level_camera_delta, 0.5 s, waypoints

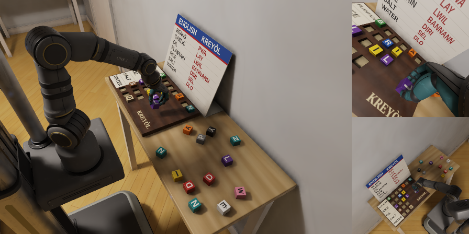R -83 669 783, -32 94 -6, 84 32 44, 26, tips 13 20 104, 18 58 105, 3 59 105. Base. Camera 755, 0 69 72, 100 0 0

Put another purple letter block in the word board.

R476500547490570504485t501511498i500492498m500496499 B500500500
